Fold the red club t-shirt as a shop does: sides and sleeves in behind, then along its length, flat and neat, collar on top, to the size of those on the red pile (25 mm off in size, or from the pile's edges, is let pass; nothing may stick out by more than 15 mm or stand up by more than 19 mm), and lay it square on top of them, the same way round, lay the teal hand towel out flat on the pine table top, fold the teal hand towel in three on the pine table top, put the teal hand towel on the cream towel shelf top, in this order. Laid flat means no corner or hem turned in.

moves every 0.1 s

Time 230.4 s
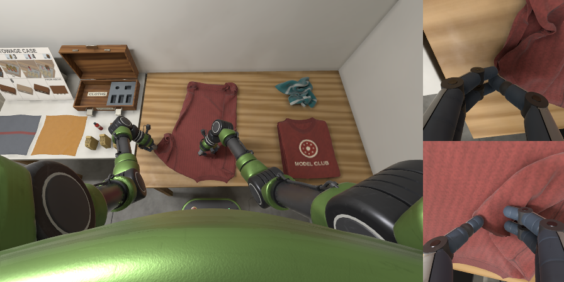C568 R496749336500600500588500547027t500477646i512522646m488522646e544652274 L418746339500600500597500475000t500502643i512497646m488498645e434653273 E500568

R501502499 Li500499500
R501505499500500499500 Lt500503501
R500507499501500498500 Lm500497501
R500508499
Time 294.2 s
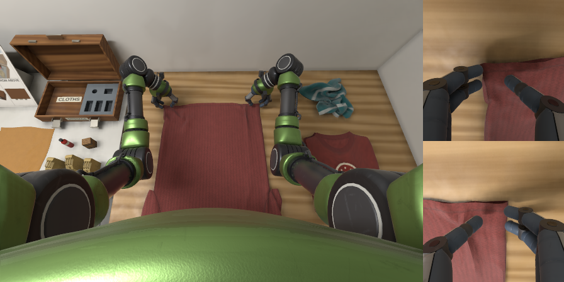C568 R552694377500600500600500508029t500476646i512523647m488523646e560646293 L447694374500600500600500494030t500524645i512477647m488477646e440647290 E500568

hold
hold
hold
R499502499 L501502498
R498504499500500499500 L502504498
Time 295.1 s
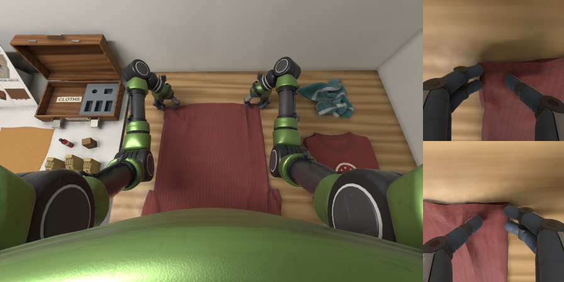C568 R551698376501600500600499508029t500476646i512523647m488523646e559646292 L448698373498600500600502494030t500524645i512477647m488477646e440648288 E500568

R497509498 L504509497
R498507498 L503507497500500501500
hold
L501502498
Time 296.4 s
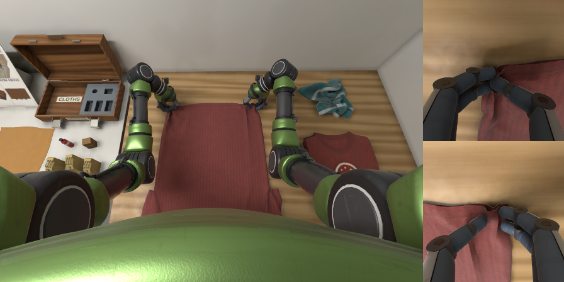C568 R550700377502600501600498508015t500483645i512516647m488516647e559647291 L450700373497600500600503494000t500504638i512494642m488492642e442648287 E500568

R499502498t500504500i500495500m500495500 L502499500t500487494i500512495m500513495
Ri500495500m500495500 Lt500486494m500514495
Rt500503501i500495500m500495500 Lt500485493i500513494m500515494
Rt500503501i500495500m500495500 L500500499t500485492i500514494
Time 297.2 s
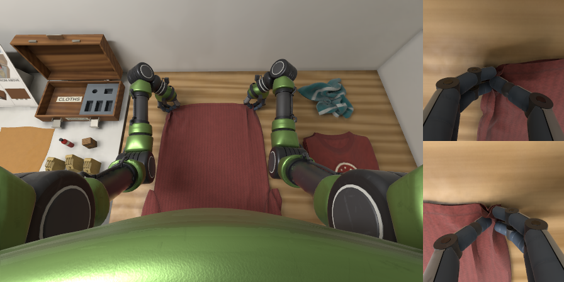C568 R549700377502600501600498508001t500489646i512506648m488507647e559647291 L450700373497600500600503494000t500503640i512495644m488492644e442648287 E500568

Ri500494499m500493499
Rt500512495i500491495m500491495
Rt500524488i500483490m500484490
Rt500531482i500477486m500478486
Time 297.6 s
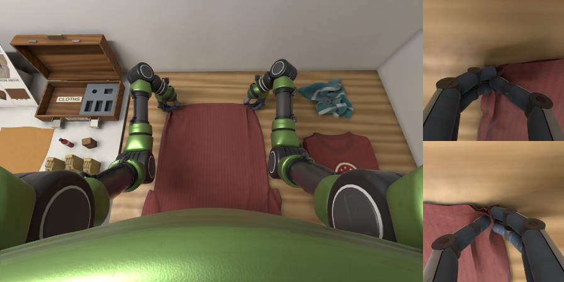C568 R549700376502600501600498508000t500489645i512504647m488504646e559647291 L450700373497600500600503494000t500503640i512495644m488492644e442648287 E500568

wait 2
Rm500479488 Li500515492
hold
L500499500
R501500500 L500498501
R501497501 L500495502
R502493503 L499492503
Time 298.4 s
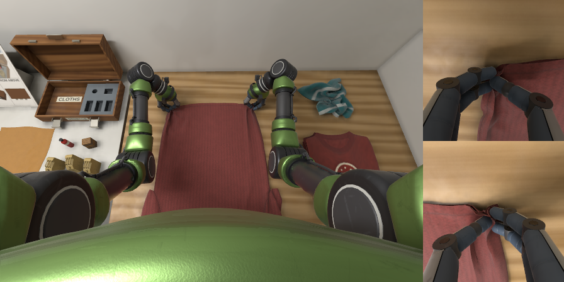C568 R550700377502600500600498508000t500490645i512503647m488504646e559647291 L450700373497600500600503494000t500503640i512495644m488492644e442648288 E500568

R503490504 L498489504
R503488505 L498488505
R502489504 L498489505
R501491503 L499491504
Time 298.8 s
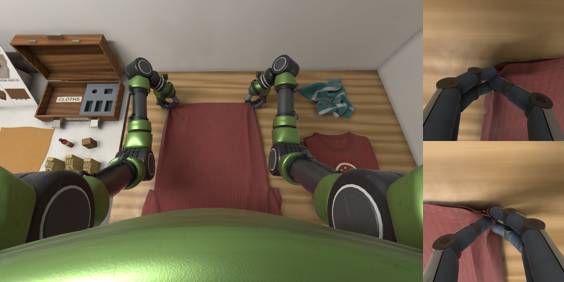C568 R550696378502600500600498508000t500490645i512503647m488504646e559646293 L450696375497600500600503494000t500503640i512495644m488493644e441647289 E500568

R501494501 L499494502
hold
hold
Lm500517492
R500499500
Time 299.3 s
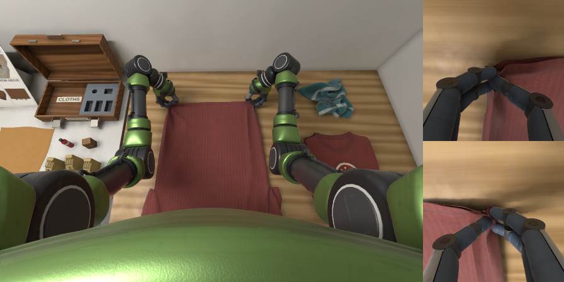C568 R551695379502600500600498508000t500490645i512503647m488504646e559645294 L449695375497600500600503494000t500503640i512495644m488493644e441647290 E500568

hold
hold
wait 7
R500499502 L500499502
R500499505 L500499506
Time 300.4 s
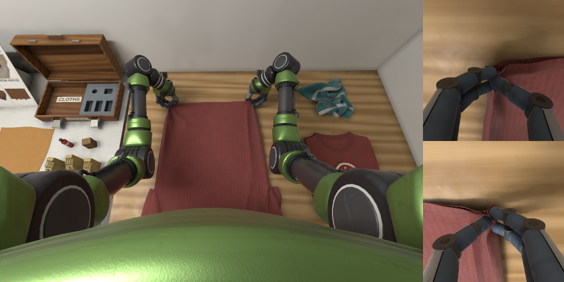C568 R551695379502600500600498508000t500490645i512503647m488504646e559645294 L449695376497600500600503494000t500503640i512495644m488493644e441647290 E500568

R500499510 L499499511
R500499513 L499499515
R500499515 L499499516
R501499516 L500499516
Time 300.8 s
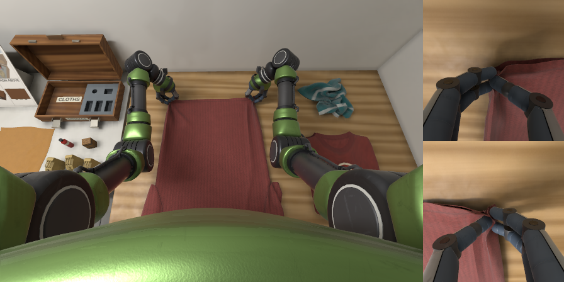C568 R551695384502600500600498508000t500490645i512503647m488504646e559643298 L449695381497600500600503494000t500503640i512495644m488493644e441644295 E500568

R501499516 L500499516
R501499516 L500499517
R500499515 L499499517
R500499515 L499499517
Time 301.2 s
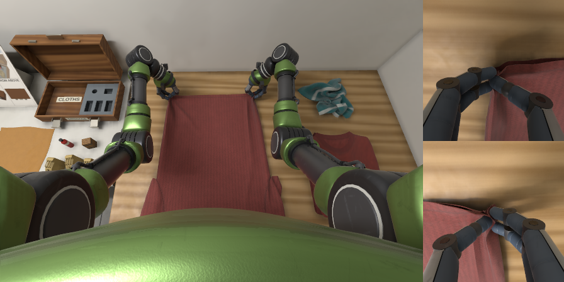C568 R551695390502600500600498508000t500490645i512503647m488504646e560639304 L449695387497600500600503494000t500503640i512495644m488493644e440641301 E500568

R500499515 L499499516
R500499516 L499499516
R500499516 L500499516
R501499516 L500499517
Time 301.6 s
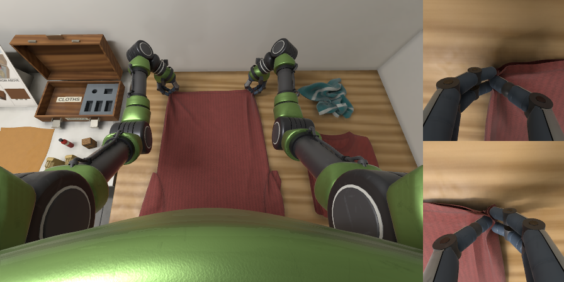C568 R551695396502600500600498508000t500490645i512503647m488504646e560634310 L449695393497600500600503494000t500503640i512495644m488493644e440636307 E500568

R501499516 L500499517
R501499516 L499499517
R500499515 L499499516
R500499514 L499498516
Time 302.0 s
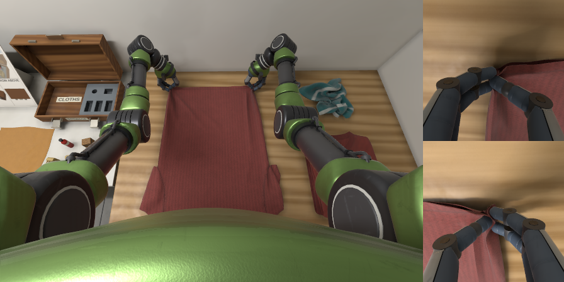C568 R551695402502600500600498508000t500490645i512503647m488504646e560628316 L448695399497600500600503494000t500503640i512495644m488493644e439630313 E500568

R500498512 L500498513
R500498509 L500498510
L500499505
R500498501
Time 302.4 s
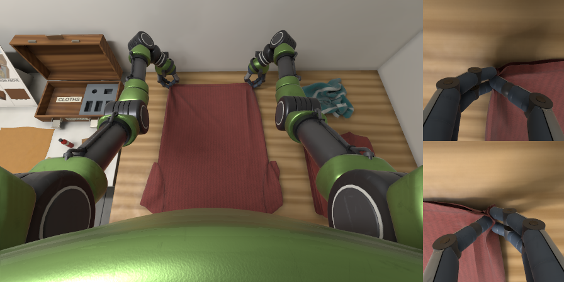C568 R551695405502600500600498508000t500490645i512503647m488504646e561623321 L448695403497600500600503494000t500503640i512495644m488493644e439626318 E500568

hold
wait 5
R498498498 L502498498
R496497498 L505496498500500499500
R492496498500500501500 L509494498
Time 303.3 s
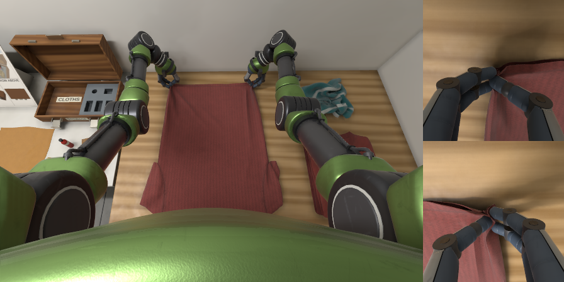C568 R550694405502600500600498508000t500490645i512503647m488504646e560624321 L449694403497600500600503494000t500503640i512495644m488493645e439626318 E500568

R490495498 L511493498500500498500
R487494497500500502500 L513493497
R486493497 L515492497500500498500
R485493497 L516492497
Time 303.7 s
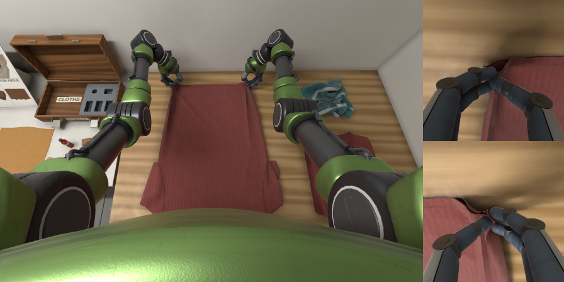C568 R546693405501600500600499508000t500490645i512503647m488504646e559625320 L453692403499600500600501494000t500503640i512495644m488493645e441627317 E500568

R485492497500500501500 L516491497
R484493497 L517491496
R484492496 L517491496
R484493496500501500500 L517492496500499500500
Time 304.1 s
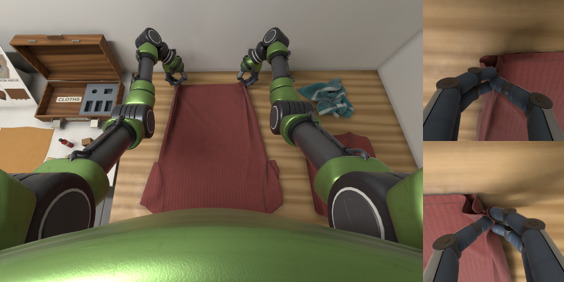C568 R541691404500600500600500508000t500490645i512503647m488504646e557626319 L459689402500600500600500494000t500503640i512495644m488492645e443628316 E500568

R485494496 L516493496
R485496496500501500500 L516496496500499500500
R485498496500501500500 L516498496500499500500
R485501496500502500500 L516503496500498500500
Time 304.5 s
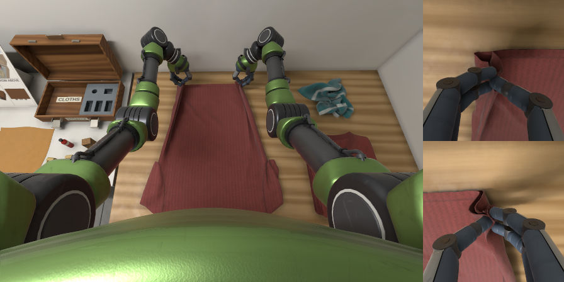C568 R535689403500600500600500506000t500490644i512503647m488504646e554627317 L465688401500600500600500496000t500503640i512495644m488492645e446629315 E500568

R485504496 L516506496
R486507496 L515509496
R486509496 L515510496
R487509496 L515510496
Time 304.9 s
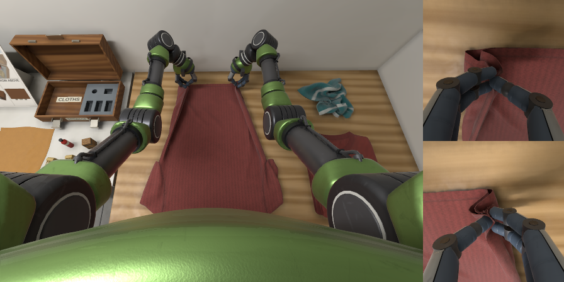C568 R530692402500600500600500505000t500490644i512503647m488504646e552628316 L471691400500600500600500497000t500503640i512495644m488492645e448630314 E500568

R487509496 L514510496
R488509496 L512510497
R489508497 L511509497
R492506497 L509507497
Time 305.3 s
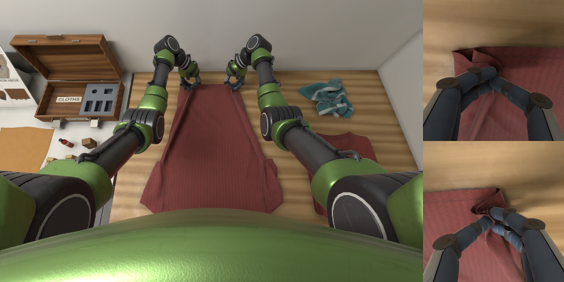C568 R526695401500600500600500505000t500490644i512503647m488504646e550629316 L475695399500600500600500497000t500503640i512495644m488492645e450630314 E500568

R494504498 L507505498
hold
hold
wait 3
R501500499 L502500499
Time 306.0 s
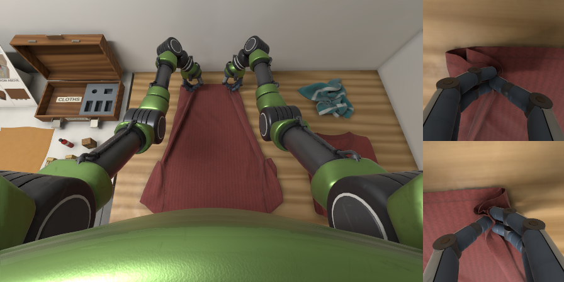C568 R525696401500600500600500505000t500490644i512504647m488504646e549629316 L477696399500600500600500497000t500503640i512495644m488492645e451630314 E500568

R503501500 L505500500
R506501501 L509501500
R507501501 L512500501
R507501501 L512500501
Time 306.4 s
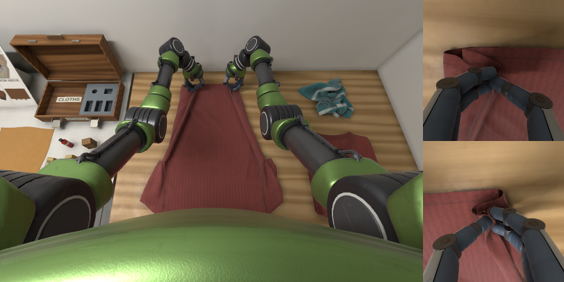C568 R526697402500600500600500505000t500490644i512503647m488504646e550628317 L479697400500600500600500497000t500503640i512495644m488492645e452629315 E500568

R505500500 L510500501
R503500500
hold
R500499499
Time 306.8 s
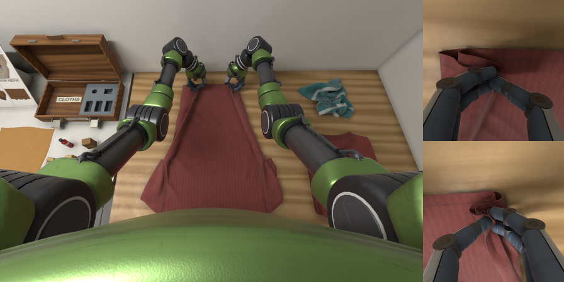C568 R527697402500600500600500505000t500490644i512503647m488504646e551627317 L482697400500600500600500497000t500503640i512495644m488492645e453628315 E500568

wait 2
Rt500527484i500478487
Rt500517490i500488492m500489493 Lt500493496i500506496m500509495
Rt500497498i500508498m500509499 Lt500511503i500490501m500493500
Rt500483501i500521500m500522501 Lt500524505i500480503m500481502
Rt500479502i500525501m500524501 Lt500527505i500477503m500479502
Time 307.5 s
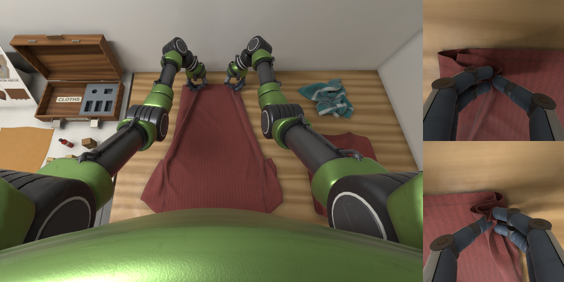C568 R527697402500600500600500505007t500486643i512511645m488511645e551627317 L482697400500600500600500497009t500512643i512487645m488486645e453628315 E500568

Rt500482502i500520501m500519501 Lt500518503i500484502m500485502
Rt500493500i500509500m500508500 Lt500507501i500493501m500494501
Rt500499500i500502500 Li500498500
hold
Lt500499500
hold
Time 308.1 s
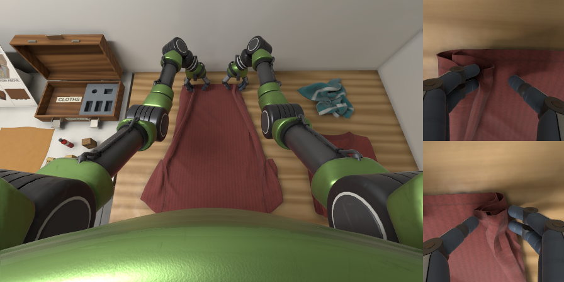C568 R527697402500600500600500505040t500471645i512528646m488528646e551627317 L482697400500600500600500497040t500529645i512472647m488472647e453628315 E500568

R500498499 L500498499
R500497499 L500497499
hold
R500496498 L500496498
R500493498 L500493498
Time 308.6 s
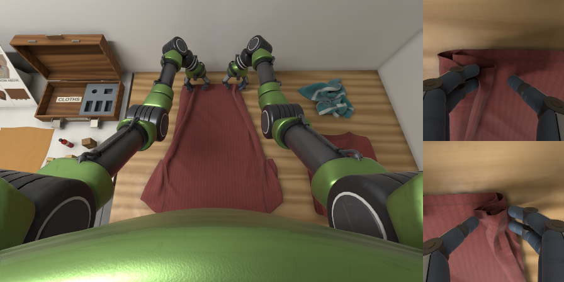C568 R527697402500600500600500505040t500471645i512528646m488528646e551628317 L482697400500600500600500497039t500529645i512472647m488472647e453628315 E500568

R501489497501501500500 L499489498501500500500
R501484497 L498484498502500500500
R502482496502500500500 L498482497
R502482496502500500500 L498481497502499500500
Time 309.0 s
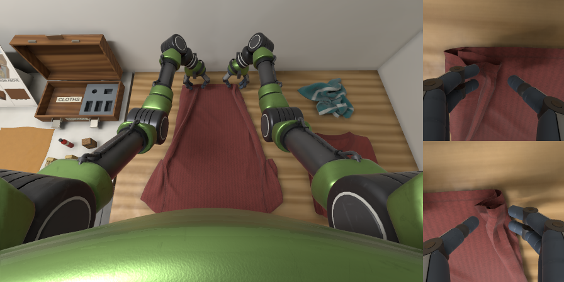C568 R528692401500600501600500504040t500471645i512528646m488528646e551630315 L482692400500600502600500497039t500529645i512472647m488472647e453630313 E500568

R503484495503500500500 L497484495502499500500
R505488493503500500500 L494488493503500500500
R508490490503500500500 L490490490504500500500
R512492484504501500500 L484492485504499500500
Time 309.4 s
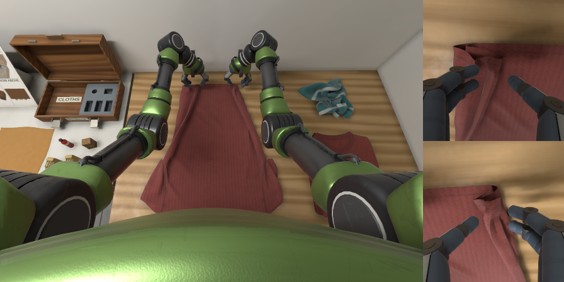C568 R529688400500600505600500504040t500471645i512528646m488528646e552633311 L480688398500600505600500497039t500529645i512472647m488472647e452634309 E500568

R516493478504501500500 L479493480504499500500
R519494473505502500500 L474494474504499500500
R522494470505502500500 L471494471505499500500
R523495467505502500500 L469495468505498500500
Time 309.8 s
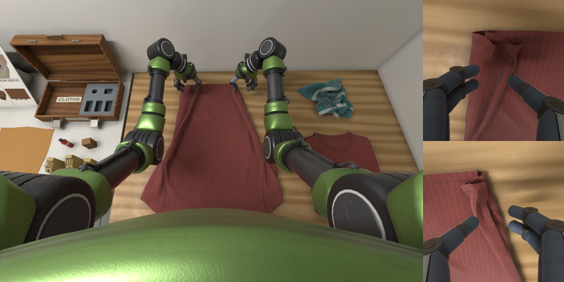C568 R536685392500599511600500502040t500471645i512528646m488528646e554642300 L471685391500599510600500499039t500529645i512472647m488472647e448642299 E500568

R525496466504501500500 L468496467505498500500
R524497466504501500500 L468497467504499500500
R523498466504501500500 L469498468504499500500
R521499467504500500500 L472499469504500500500
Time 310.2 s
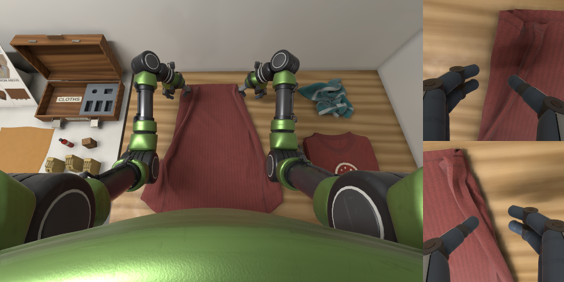C568 R545684381500599516600500501040t500471645i512528646m488528646e557649287 L460684380500599516600500501039t500529645i512472647m488472647e444649286 E500568

R520500468504500500500 L474499469504500500500
R520500469503500500500 L475499468503500500500
R519500468503500500500 L475500468503500500500
R520500467503500500500 L475500467503500501500
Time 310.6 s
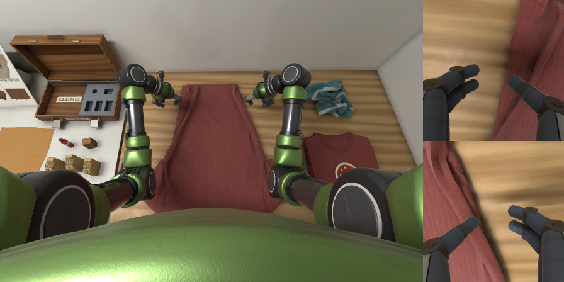C568 R552684370500598521600500501040t500471645i512528646m488528646e559653276 L451684369500598521600499501039t500529645i512472647m488472647e442653274 E500568

R519500466503500500500 L475500467503500501500
R519500466503500500500 L476500465503500501500
R519501466503500500500 L476501465503500500500
R518501467 L478501466503500500500
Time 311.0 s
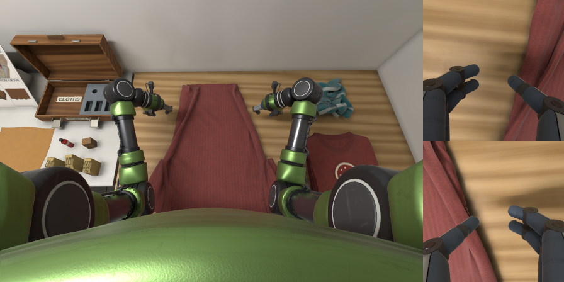C568 R559684358499597525600501501040t500471645i512528646m488528646e558655264 L442684357500597525600500501039t500529645i512472647m488472647e442655262 E500568

R516501469502500499500 L480501469
R513501475502500499500 L484501475
R509501481 L488501481501500500500
R505501489 L493500489
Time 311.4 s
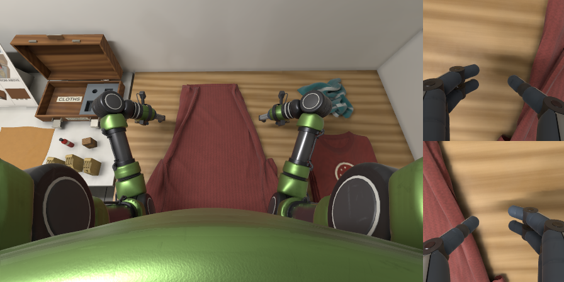C568 R564685349500596528600500501040t500471645i512528646m488528646e557656255 L436685348500596527600500501039t500529645i512472647m488472647e443656254 E500568

R502500495 L497500495
hold
hold
hold
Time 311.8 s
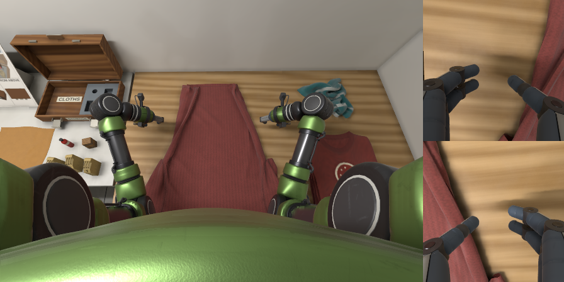C568 R564685348500596528600500501040t500471645i512528646m488528646e556656254 L436685347500596528600500501039t500529645i512472647m488472647e444656253 E500568

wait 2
R501500499
Re500494499 Le500494499
Re499491498 Le501491498
Re499487497 L500500499e501487497
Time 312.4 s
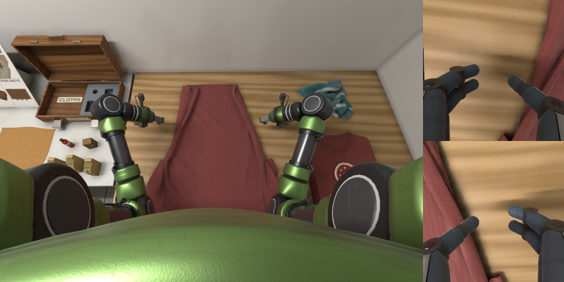C568 R564687348500596527600500501040t500471645i512528646m488528646e556656254 L436686347500596527600500501039t500529645i512472647m488472647e444656252 E500568

Re499487496 Le501487496
Re499485496 Le501485497
Re499483496 Le501483496
R500500499e499481496 Le501481496
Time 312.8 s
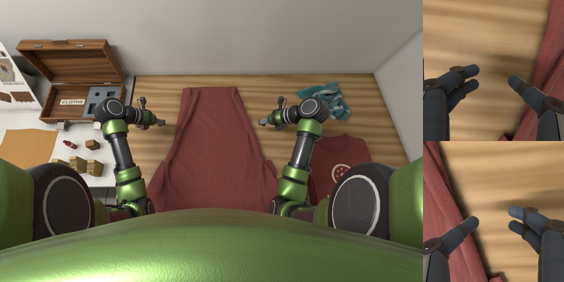C568 R564692348500596527600500501040t500471645i512528646m488528646e556656253 L436692347500596527600500501039t500529645i512472647m488472647e444656251 E500568

Re499479496 Le501479496
Re499477496 Le501477497
Re499476497 L500500499e501476497
Re499475497 Le501475497
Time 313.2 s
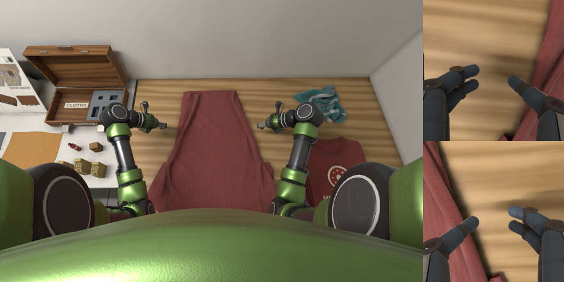C568 R564700348500596527600500501040t500471645i512528646m488528646e556656252 L436700347500596527600500501039t500529645i512472647m488472647e445656250 E500568

Re499475498 Le501475498
Re500475499 Le501475498
Re500475499 Le500475499
Re500475500 Le500475500
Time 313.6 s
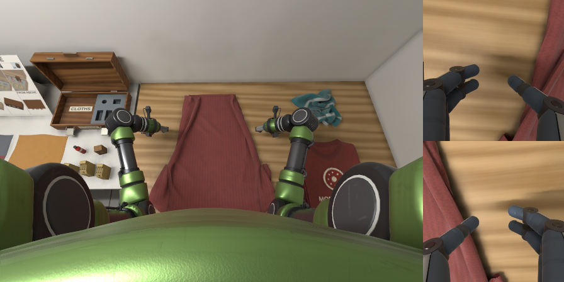C568 R564709348500596527600500501040t500471645i512528646m488528646e555656251 L436709347500596527600500501039t500529645i512472647m488472647e445656249 E500568

Re500475500 Le500475501
Re500475501 Le500475501
Re501475502 Le499475502
Re501475503 Le499475502
